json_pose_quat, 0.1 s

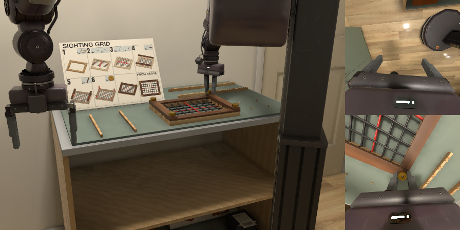R 233 -563 61, 0 0 -100, 93 -36 0, 24. L 449 328 162, 0 0 -100, -88 -47 0, 110. Base. Camera -15 939 463, 26 -91 -32, -96 -27 0
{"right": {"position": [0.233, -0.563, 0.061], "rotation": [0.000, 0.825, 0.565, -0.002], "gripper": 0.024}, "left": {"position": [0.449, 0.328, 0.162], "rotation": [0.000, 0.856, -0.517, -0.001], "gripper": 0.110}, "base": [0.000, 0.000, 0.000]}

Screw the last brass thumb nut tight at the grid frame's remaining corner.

{"right": {"position": [0.233, -0.564, 0.061], "rotation": [0.001, 0.881, 0.474, -0.001], "gripper": 0.000}, "left": {"position": [0.450, 0.328, 0.162], "rotation": [0.001, 0.856, -0.517, -0.001]}}
